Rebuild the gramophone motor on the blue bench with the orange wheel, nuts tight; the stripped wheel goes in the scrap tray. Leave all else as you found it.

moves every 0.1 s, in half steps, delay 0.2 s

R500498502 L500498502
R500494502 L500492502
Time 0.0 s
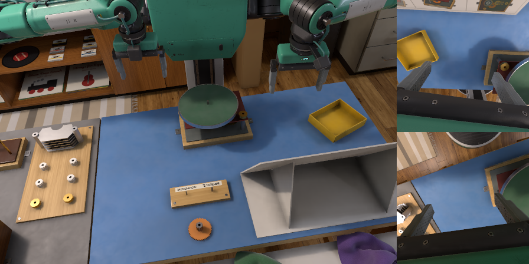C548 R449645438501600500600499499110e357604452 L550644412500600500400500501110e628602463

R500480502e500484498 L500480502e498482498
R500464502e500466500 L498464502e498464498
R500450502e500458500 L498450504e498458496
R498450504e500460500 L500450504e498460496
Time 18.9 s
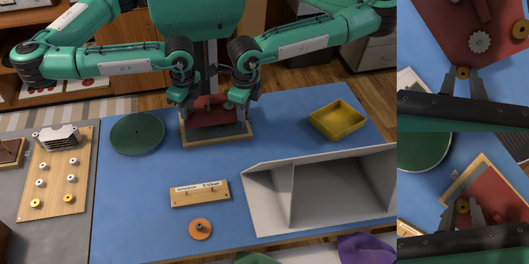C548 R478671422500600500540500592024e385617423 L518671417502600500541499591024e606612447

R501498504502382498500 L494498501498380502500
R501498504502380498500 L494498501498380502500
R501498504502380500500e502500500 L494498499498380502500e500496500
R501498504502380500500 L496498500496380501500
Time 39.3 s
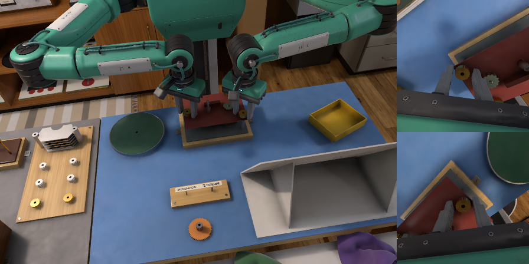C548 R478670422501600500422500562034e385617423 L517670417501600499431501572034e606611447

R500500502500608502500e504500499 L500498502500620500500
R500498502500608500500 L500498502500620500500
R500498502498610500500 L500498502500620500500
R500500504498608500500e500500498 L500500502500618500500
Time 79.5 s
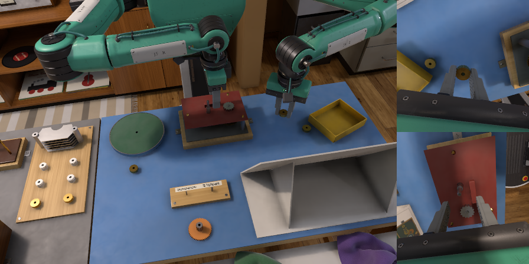C548 R501661426499600500487500599048e409609417 L550678419500600501414500550024e629620469

R507498505 L500542498
R500500502 L496522501500502500500
L498506502
hold
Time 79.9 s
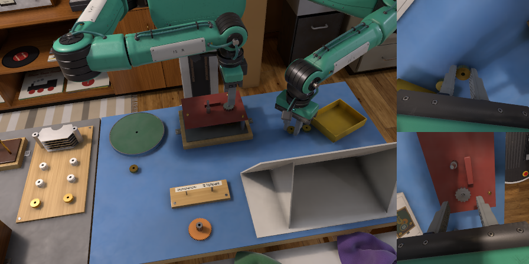C548 R510661428500600500487500599048e417609416 L555692416501600500426500567024e630626472

hold
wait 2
R496498501
hold
hold
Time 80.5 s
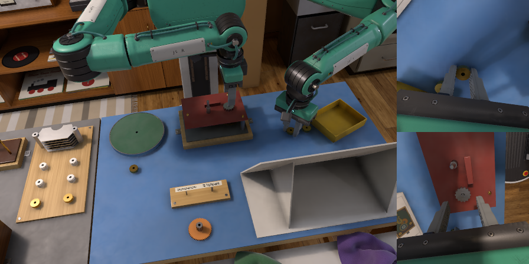C548 R510661428500600500487500599048e417609416 L555692416500600500427500568024e630626472

hold
R498504502
R496512501
R496526501
R498538502500502500500
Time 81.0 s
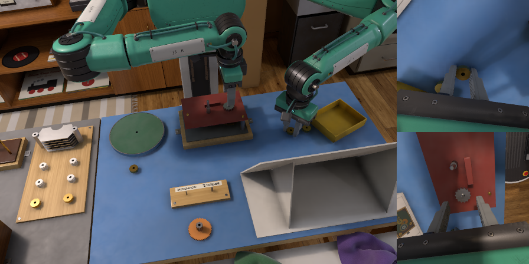C548 R509661428500600500487500599048e417609416 L555692416500600500427500568024e630626472

R498538502
R498530502
R498518502
hold
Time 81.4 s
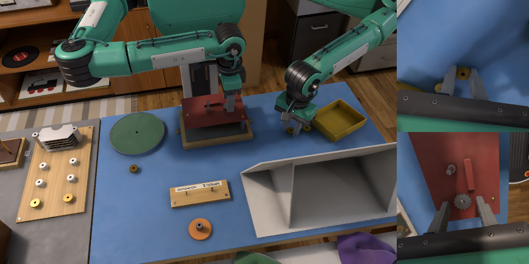C548 R509669427500600500488500599048e417614416 L555692416500600500427500568024e630626472

R498500500
R498500502500500498460
R500500502500500498460
R500498502500500500467
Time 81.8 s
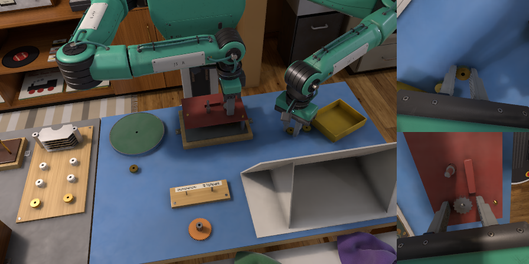C548 R509671427500600500488500599048e417615416 L555692416500600500427500568024e630626472

hold
hold
hold
hold
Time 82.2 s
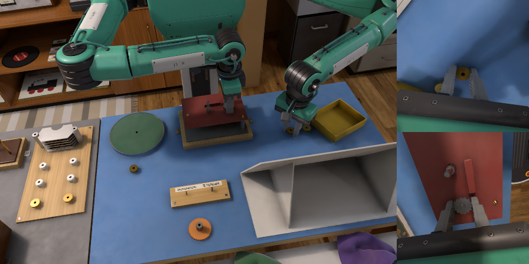C548 R509671428500600501488499599031e417615416 L555692416501600500427500568024e630626472

hold
R498492502 L498500502
R498482500 L498500502500500500520
R498460500 L498498502
R494442499e498466502
R481430492e483458504 L498492502
R462430479 L498484504
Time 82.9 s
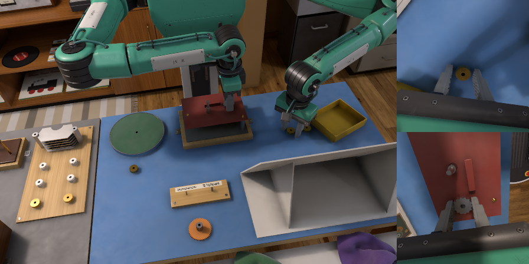C548 R509666427500600501488500599031e416611416 L555692416500600500427500568044e630626472

R436450462 L496462503
R412476447 L492442501500500500484
R397506437 L479426503500506500500e494466487
R394532432 L463416507500512500500
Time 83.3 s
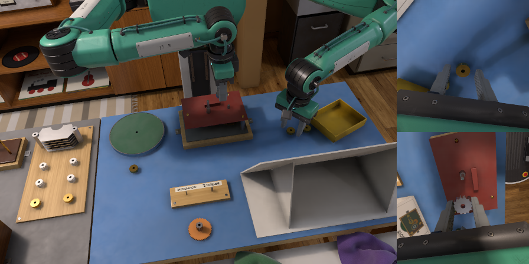C548 R502654422500600500488500599031e408606417 L555689417500600500427500568044e630625472

R392560432e406536529 L436410516500522500500
R393578434e415538532 L408410523500530500500
R399588439 L390414525500536500500
R410588445 L380424527500540498500e425458422
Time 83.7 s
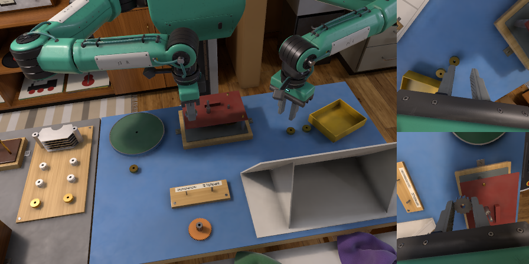C548 R479660408501600501488499599031e387611423 L547671418500600500433500574028e627617467

R434586460 L377442529500542500500e415462423
R460582479 L379466529502540500500e408478426
R483570492 L386486528502538500500e409488434
R496552498 L396496527500536502500e410496444
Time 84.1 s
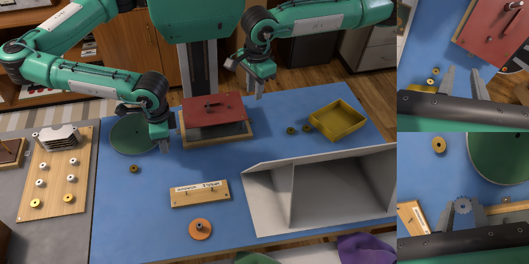C548 R460680396501600501488500599031e373620429 L522655424501600499458501591028e611609452

R502532502 L419506522500528502500
R501514504 L444514515500520502500
L470528510500512502500
L489538505
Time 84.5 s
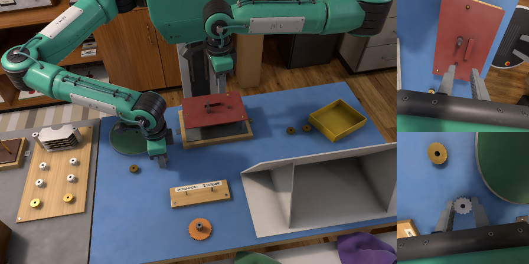C548 R458692394501600500488500599031e372625430 L499655430501600500484500599028e590608439

L500530502500500500500
L502516502
L502506500
hold
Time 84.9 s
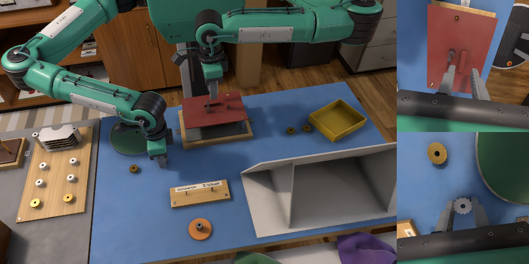C548 R458692394501600500488500599031e372625430 L496661431501600500488500599028e589611438

hold
hold
L502504502
L502512502
L502526502498500502500
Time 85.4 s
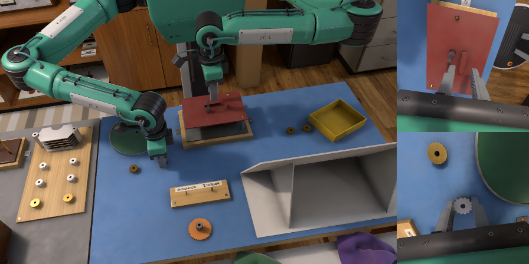C548 R458692394501600500488500599031e372625430 L496662431501600500487500599028e589612438

L502536502
L502534502
L500528502
L500516502
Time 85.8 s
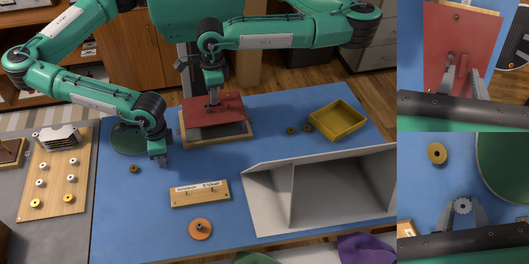C548 R458692394501600500488500599031e372625430 L497668431500600499487501599028e590616438

L502506502
hold
L500498500500500500472
L500498500
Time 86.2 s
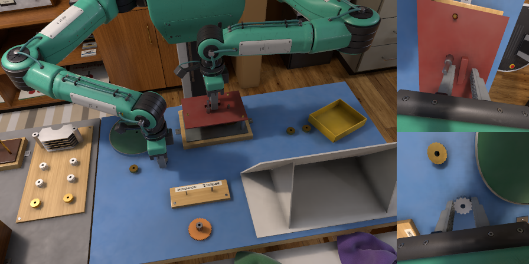C548 R458692394501600500488500599031e372625430 L497672431500600499487501599028e590618438

hold
hold
hold
hold
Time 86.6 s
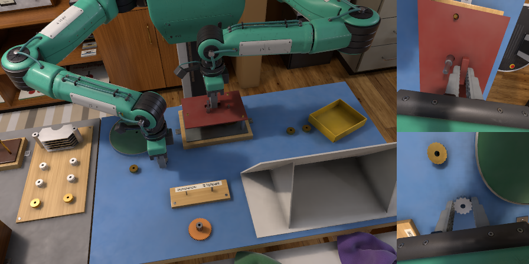C548 R458692394501600500488500599031e372625430 L496671431500600499487501599012e590618438

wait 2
R502502502 L502494502
R502500502500500502517 L502486502
L500464502
R502498502500500500500 L500440502e498466500
R501494504 L500422504e502452502
R501484504 L502418502
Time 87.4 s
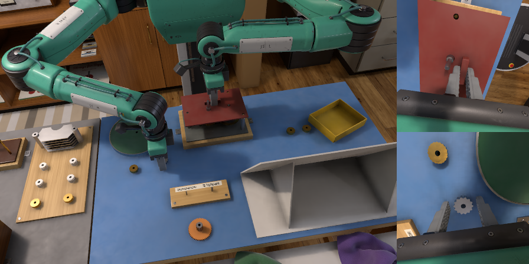C548 R458692394500600500488500599048e372625430 L497667431500600500487500599012e590616438

R501462504 L507434505
R505440505500500500505 L519454508
R516424518 L544476518
R532414532 L569490527
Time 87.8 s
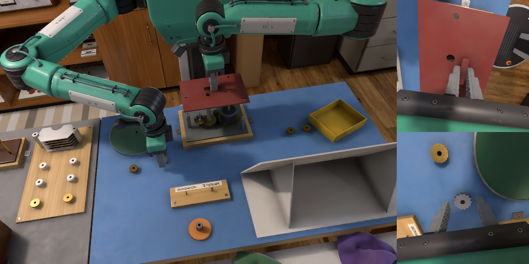C548 R458686395500600500488500599048e372624430 L498653432500600500487500599012e590607439

R554416555e533462480 L592498536
R573426574e550464474 L608504540
R582448585e558474471 L614524542
R582472585500500500500e568482470 L613546544
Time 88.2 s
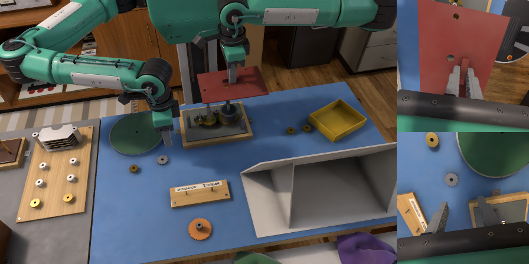C548 R466669403501600500488500599053e375617428 L514652437500600499487501599012e603607446

R571488573 L612562542
R555500559 L608574540
R534514538 L590580535
R516526520 L567580528
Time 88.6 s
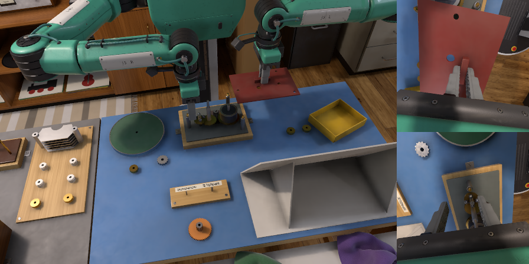C548 R483664420500600500488500599053e388612422 L539664445499600499488501599012e626614466

R501526506 L538576517e528532554
R498518502 L517570510e507526523
L503558504e501520506
R498502502 L500542502
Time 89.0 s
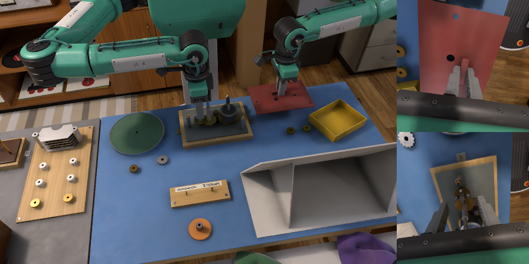C548 R487669423500600501488499599053e393615420 L552684450500600499488500599012e638625485

L498520502
L498506502
hold
R498498502
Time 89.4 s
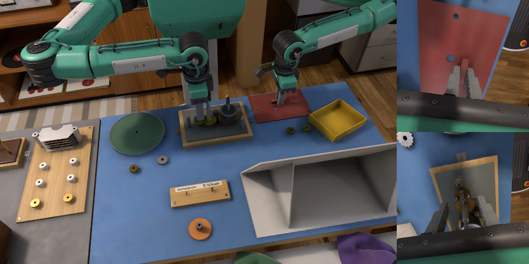C548 R487669423500600501488500599053e393615420 L552691450500600499487501599012e638627486

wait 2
R498504500 L498502502500500500516
R498512500
R498526500498500500500 L498498502
R498536502 L498490502
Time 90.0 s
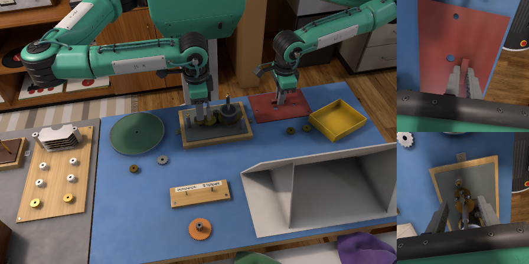C548 R487670423500600500488500599053e393616420 L552691450500600499487501599012e638627486

R498534504 L498470502
R498526502 L496448500
R498516502 L495432491
R500506502500498498460 L493422475
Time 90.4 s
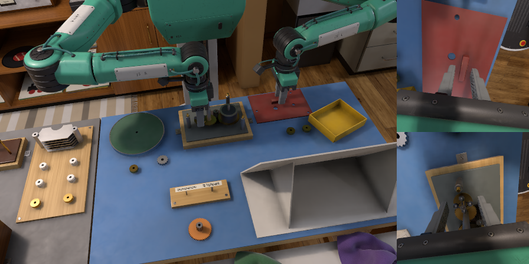C548 R487677423500600500488500599053e393619420 L552687450500600499487501599028e638626486

R500500502500500498460 L490418452
R498498502500500500462 L486420432e476462451
L485434428
L486450434
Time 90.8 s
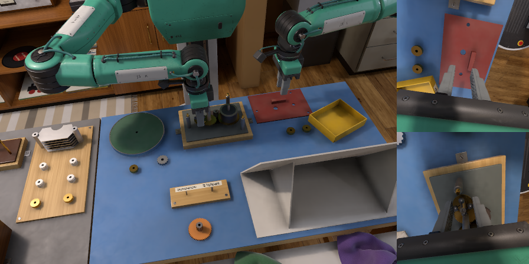C548 R487679423501600500487500599035e393621420 L550668440500600499487500599028e635618479

L489472456
L495488479
L499496492
hold
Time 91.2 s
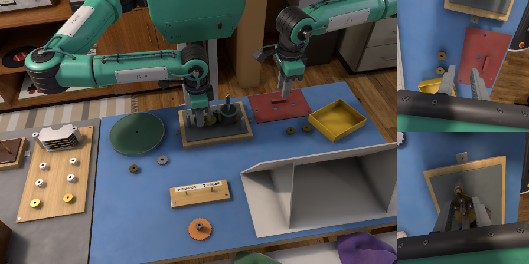C548 R487679423501600500487500599035e393621420 L548662430500600500487500599028e631615473

L498498502
hold
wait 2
R498494502
R498484502
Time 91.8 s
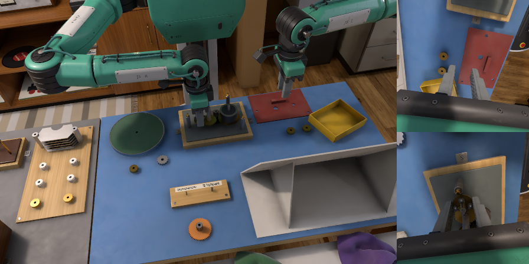C548 R487679423501600500487500599035e393621420 L548661429500600499487500599028e631615472

R498464502
R498442502e500466500 Le498504498
R498424502e500456500
R498418500e504458500
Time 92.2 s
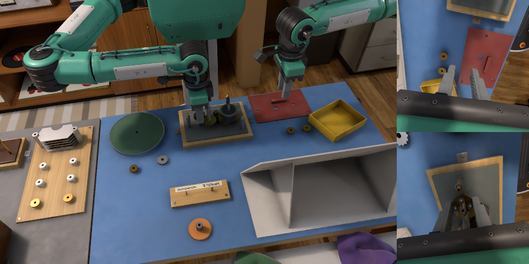C548 R487672423501600500487500599035e393617420 L548661429500600499487501599028e631615472

R499432494e504466500
R496454485
R491474459
R486490432
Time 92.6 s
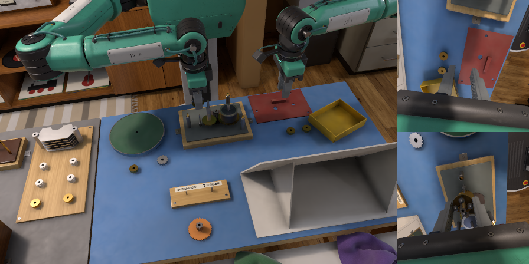C548 R486659422501600500487500599035e393610420 L548661429500600499487501599028e631615472

R483498407
R480500389
R479502380e504504499
R479508378e515500496
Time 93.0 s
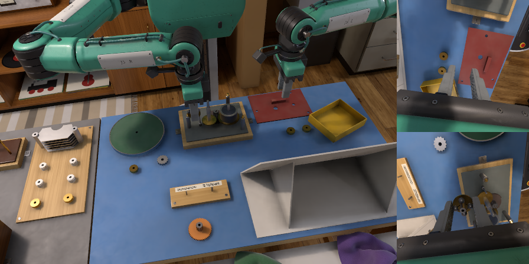C548 R483657402501600501487500599035e392610421 L548661429500600499487501599028e631615472

R479526380
R480548385
R484568403
R485576424
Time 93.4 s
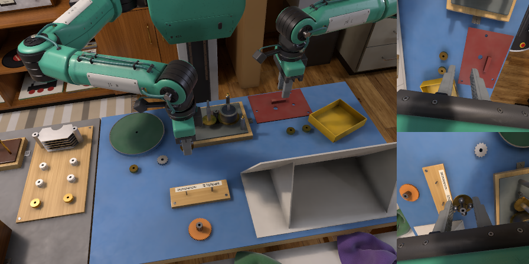C548 R479662376501600501487500599035e396613420 L548661429500600499487501599028e631615472

R492568455
R497552479
R499530494e510510497
R500514502
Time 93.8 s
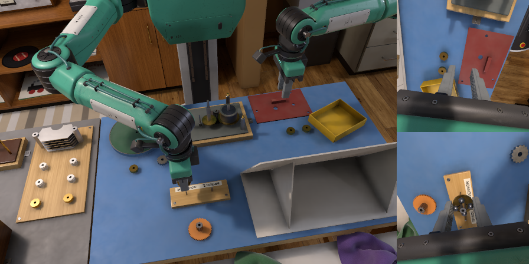C548 R477676364501600500487500599035e399619418 L548661429500600499487500599028e631615472

R500502502500500500500
hold
hold
hold
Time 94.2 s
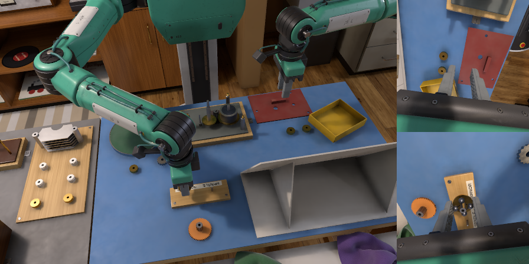C548 R477679364501600500487500599035e400620418 L548661429500600499487501599028e631615472

hold
hold
R500498504
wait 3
R500502500
R502508498
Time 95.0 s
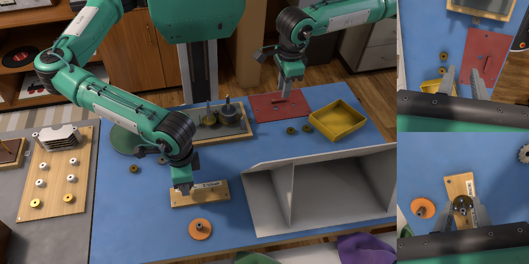C548 R477679364501600500487500599035e400620418 L548661429500600499487501599028e631615472

R502510498
R500508500
R498504502
hold
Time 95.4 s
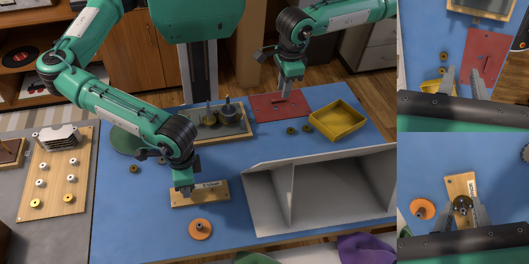C548 R477681363501600500487500599035e401621418 L548661429500600499487501599028e631615472

hold
R498498502
R498494502
hold
R500494504
hold
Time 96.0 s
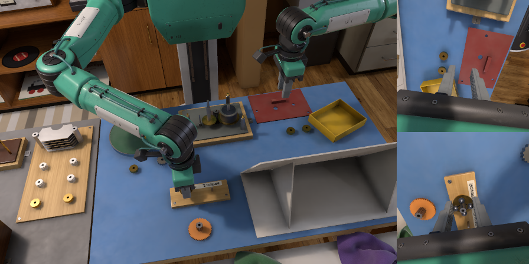C548 R477681363501600500487500599035e401622418 L548661429500600499487500599028e631615472

hold
R498500502
R498504500
R498504502
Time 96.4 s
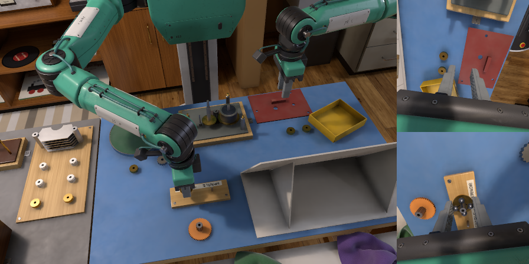C548 R477680363501600500487500599035e401621418 L548661429500600499487501599028e631615472

R500502502
hold
hold
R500498502
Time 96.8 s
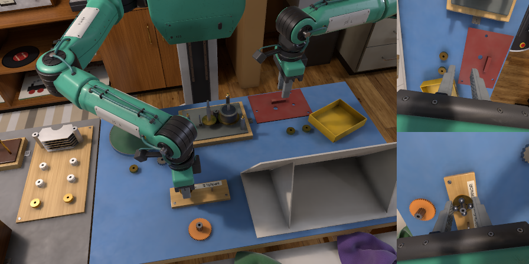C548 R477681363501600500487500599035e401622418 L548661429500600499487501599028e631615472

hold
R500498502500500500500
R500502502
R500508502
R498514502
R498518502
R498514502
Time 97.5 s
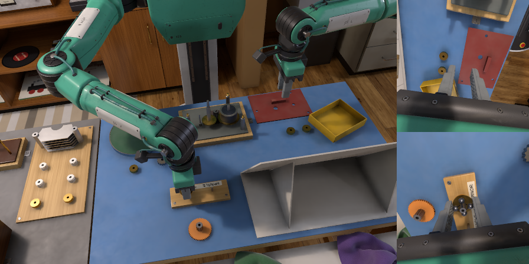C548 R477683363500600500487500599035e401622418 L548661429500600499487501599028e631615472

R500506502
R500500502
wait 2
R500500502500500500518
hold
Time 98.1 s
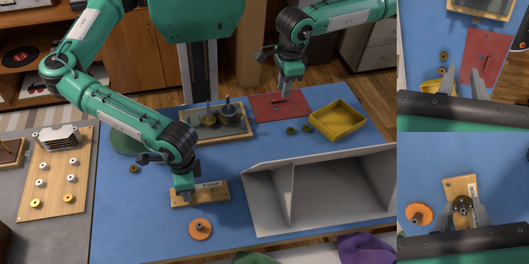C548 R477685363500600500487500599035e401624418 L548661429500600499487501599028e631615472

R498500502
hold
R498494502
R498488502
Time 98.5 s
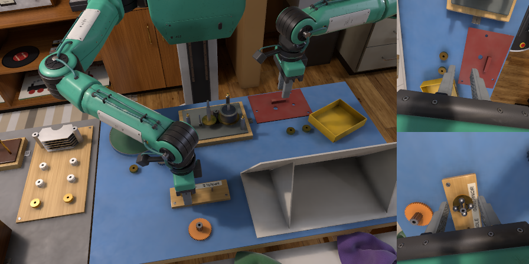C548 R477686363500600500487500599053e401624418 L548661429500600499487500599028e631615472

R500472502
R500452502
R499430506500500500479
R500416514e498458498
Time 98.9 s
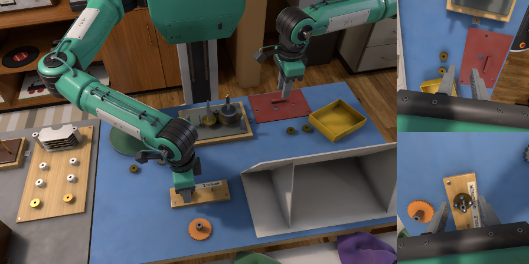C548 R477680363500600500487500599053e401622418 L548661429500600499487500599028e631615472

R508410533e496450501
R517408561
R523420590
R529436610
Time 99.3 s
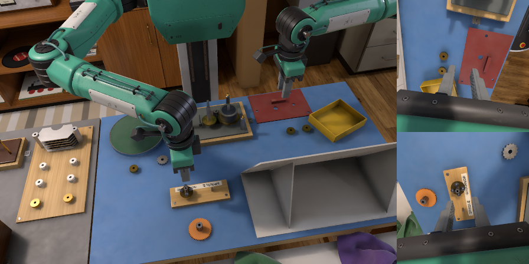C548 R479664368500600500487500599032e400614418 L548662429500600500487500599028e631615472

R529460621500502500500e494478503
R531480625
R533494625
R533500625
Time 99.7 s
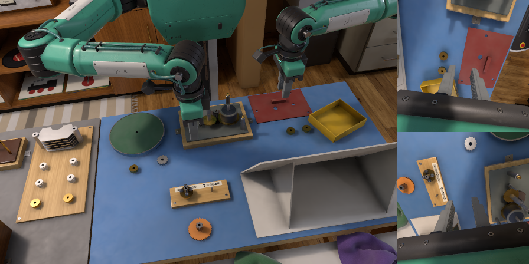C548 R485652392500600499488501599032e396607420 L548661429500600499487501599028e631615472

R530502615e517494496
R524506596
R518520569
R509544539
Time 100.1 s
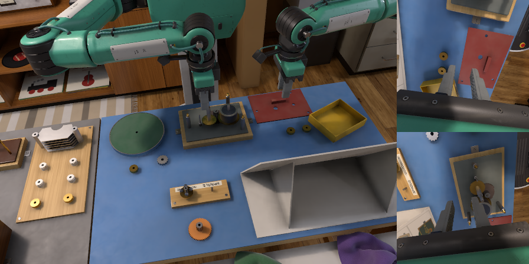C548 R492653417500600499488501599032e398606419 L548661429500600500487500599028e631615472

R502556518
R499556508
R498542504
R498526504
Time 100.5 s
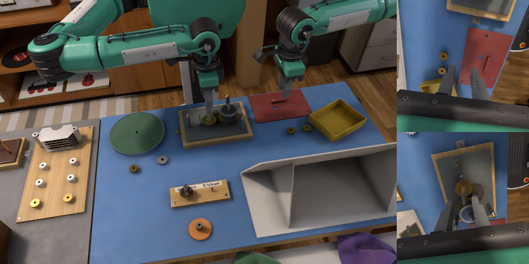C548 R494662424500600500488500599032e401610418 L548661429500600499487500599028e631616472

R498510502
hold
hold
hold
